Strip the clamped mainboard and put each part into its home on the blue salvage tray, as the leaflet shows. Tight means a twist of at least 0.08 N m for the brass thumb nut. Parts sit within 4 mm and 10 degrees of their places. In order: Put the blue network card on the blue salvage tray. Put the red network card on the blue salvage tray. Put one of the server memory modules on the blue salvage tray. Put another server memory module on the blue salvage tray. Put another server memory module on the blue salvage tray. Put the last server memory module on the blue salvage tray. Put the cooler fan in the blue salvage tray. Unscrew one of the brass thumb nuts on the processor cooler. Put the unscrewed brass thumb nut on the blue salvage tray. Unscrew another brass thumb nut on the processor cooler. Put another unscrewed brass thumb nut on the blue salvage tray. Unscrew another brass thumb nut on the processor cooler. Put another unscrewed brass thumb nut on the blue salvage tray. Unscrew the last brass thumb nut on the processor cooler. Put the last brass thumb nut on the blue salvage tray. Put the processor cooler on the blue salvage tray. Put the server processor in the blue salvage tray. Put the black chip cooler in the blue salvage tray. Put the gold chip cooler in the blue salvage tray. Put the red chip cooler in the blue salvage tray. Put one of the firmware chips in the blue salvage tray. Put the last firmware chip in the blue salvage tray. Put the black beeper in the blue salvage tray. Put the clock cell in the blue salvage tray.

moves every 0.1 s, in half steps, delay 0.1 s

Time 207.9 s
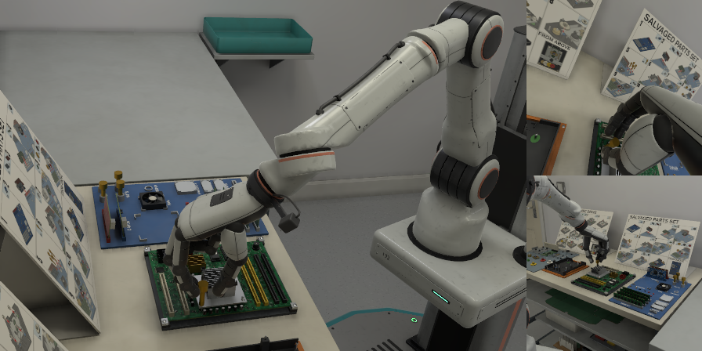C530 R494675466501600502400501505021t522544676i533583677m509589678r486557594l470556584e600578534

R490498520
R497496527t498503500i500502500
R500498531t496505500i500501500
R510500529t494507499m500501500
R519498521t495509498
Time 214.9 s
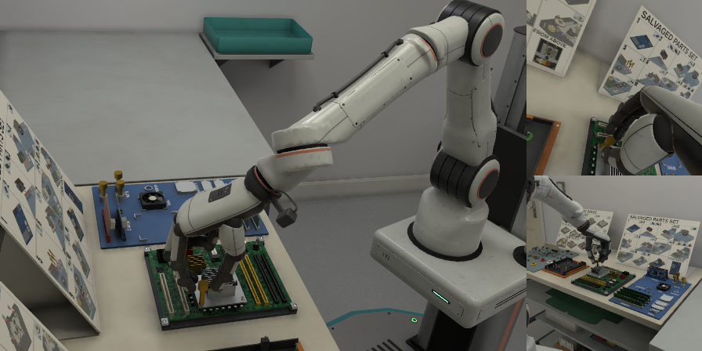C530 R494675470501600502400501505021t521545676i533588678m509588678r486557594l470556584e601577536

R505498513
R507498523
R512496520
R518498508
R519498494
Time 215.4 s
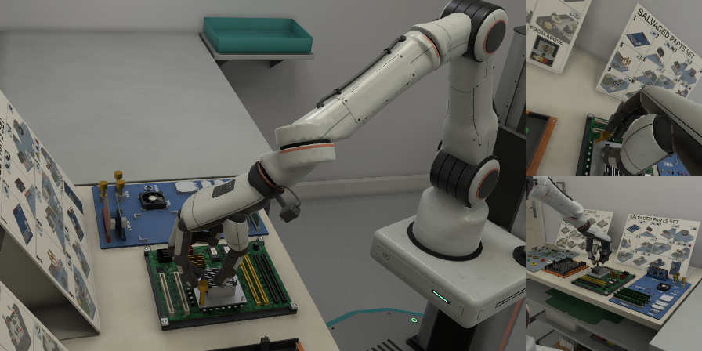C530 R495675473500600501400500505023t521545676i534590679m509588678r486557594l470556584e603576538

R515500483i500496499
R510502478i500492498
R503502477i499490498
R495498478i498489497
R487498478i498491497
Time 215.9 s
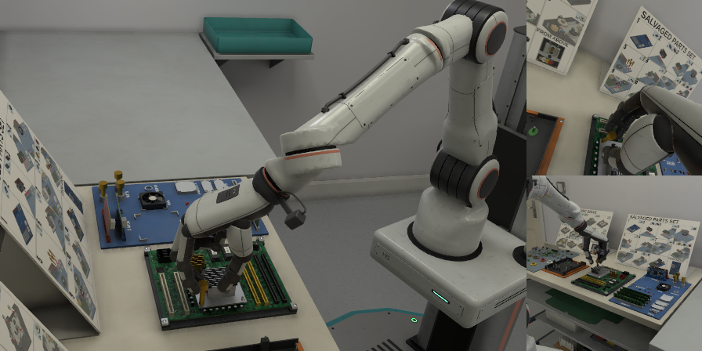C530 R496675469500600502400500505024t521545676i534590679m509590679r486557594l470556584e603576537

R475500487i499495498
R467498501i500502501m500496498
R474498514i501504502
R490498520i501504502
R497498527m500500501
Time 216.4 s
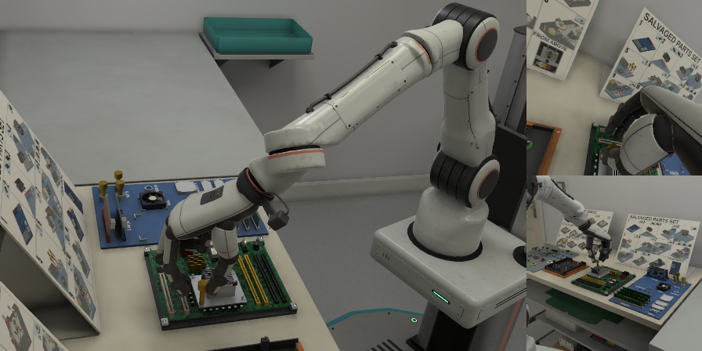C530 R491675467501600502400501505024t524542677i533586678m509588677r486557594l470556584e598578534

R500498531t496504500i500501500m500501501
R508500529t494507499
R519498521t495508499
R529498510t498506499
R533498499t501500500
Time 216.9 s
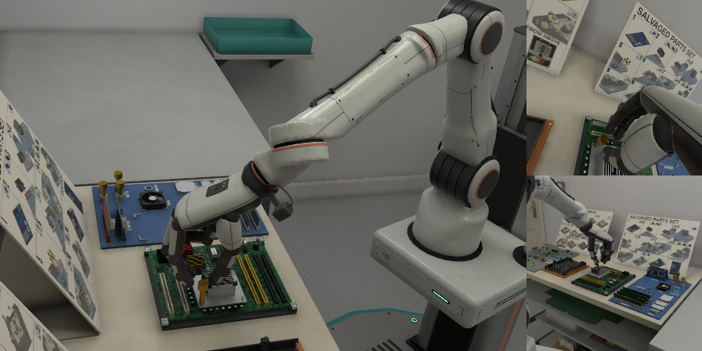C530 R493675473501600501400501505021t520546677i534588678m509588678r486557594l470556584e601576537

R524498489t502498500
R516498480
R509502476i500493498
R505502476i499490498
R495500478i499490497
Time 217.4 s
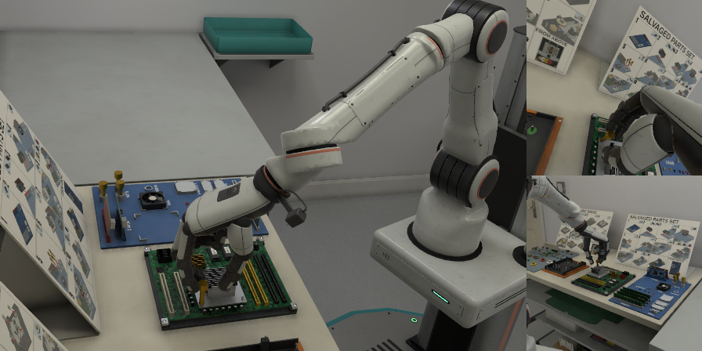C530 R497675470500600502400500505025t521545676i535594679m509589678r486557594l470556584e603576537

R486498481i498491498
R475500487m500497499
R467498501i500501501m500496498
R474498514i501504501m500498499
R490498520
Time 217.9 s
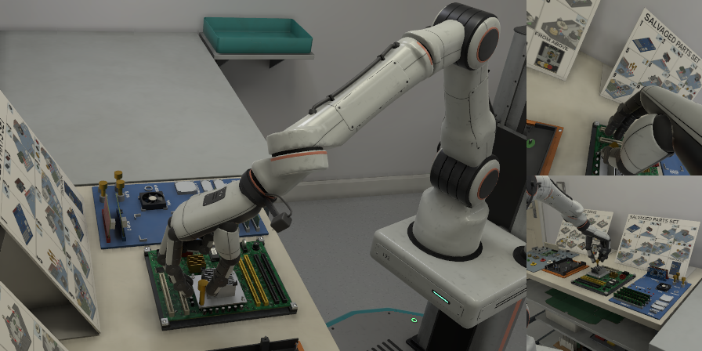C530 R491675467501600502400501505022t522543677i533585678m509588678r486557594l470556584e599578534

R497498527m500501500
R500498531t496504499
R508498527t495507498
R519498521t496508498
R529498510t498506499
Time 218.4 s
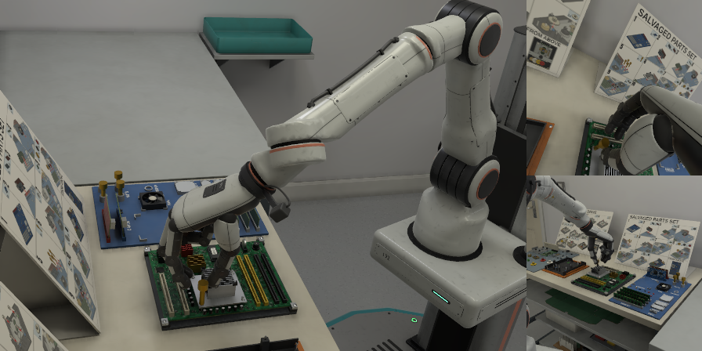C530 R492675473501600501400501505023t521544676i534588678m509589677r486557594l470556584e600577537

R533498499t501500500
R524498489t501498501
R517500482
R510502478i499493499
R503500477i499492498
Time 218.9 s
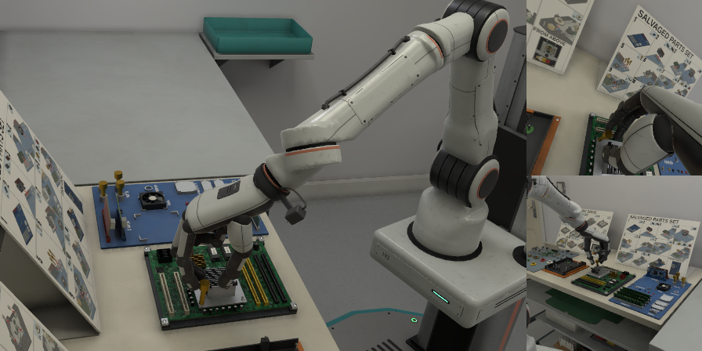C530 R497675471500600501400500505024t521545677i535593679m509589677r486557594l470556584e604575538

R494498479t501500500i499494499
R484500483i499495499
R474500493i500499500m500498500
R466498505i500502500
R475498516
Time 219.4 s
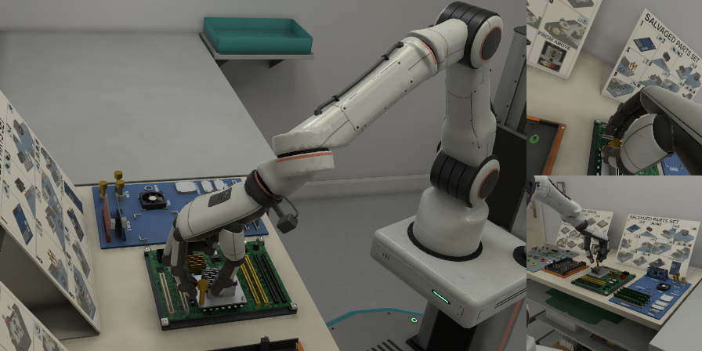C530 R493675467501600502400501505021t521545677i534586678m509589678r486557594l470556584e600578534

R490498520
R497496525
R501498526t498502499
R511498524
R518498519t499504499
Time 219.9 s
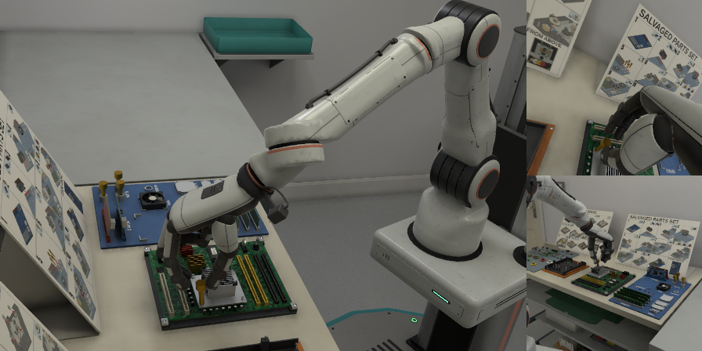C530 R491675472501600502400501505023t521543677i534588678m509588678r486557594l470556584e600577536

R517498503t500501500
R512498487
R506500482
R503498485
R501498494
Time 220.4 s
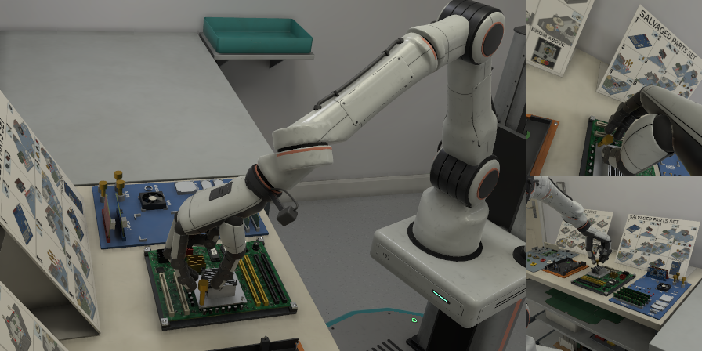C530 R494675470501600502400500505021t521545676i534588678m509588678r486557594l470556584e602576537

hold
hold
R502496502t500504500i500496500m500495500
R504496501
Rt500504500i500496500m500495500
Rt500504500i500496500m500495500
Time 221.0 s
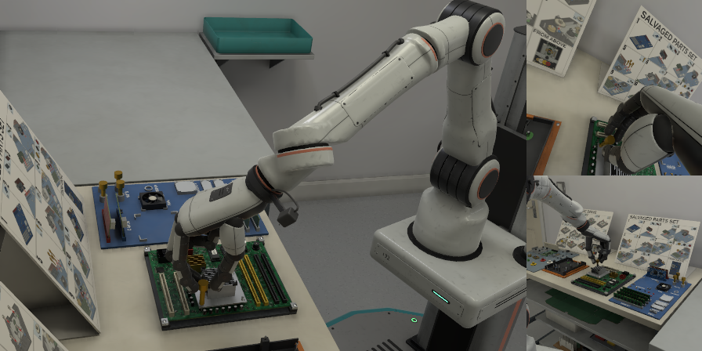C530 R494675470501600502400501505014t521549676i534584678m509584678r486557594l470556584e601577536

Rt500504500i500495500m500495500
Rt500499500i500501500m500495500
R500496502i500501500m500495500
R500494502t501508498i499496499m500498499r500500499l500500499
R502490502t501514496i499492498m500496497r500500496l500500496
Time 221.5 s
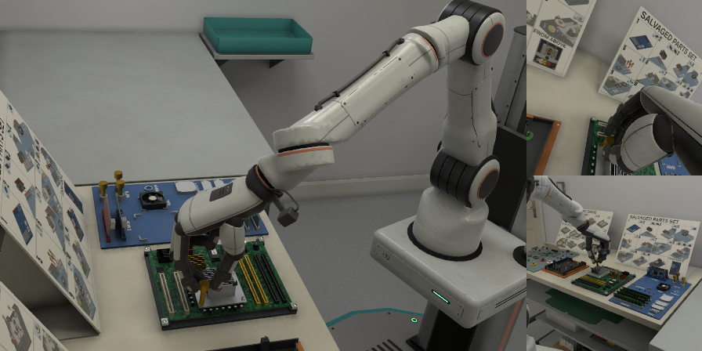C530 R494675470501600502400501505011t521549677i534584678m509577678r486557594l470556584e601577536

R502488502l501501496
Rt502512496i498491497m500496497r500500496l501501496
Rt502511497m500497499r500500496l501501496
Rr500500496
Ri498490497r500501496l500501497
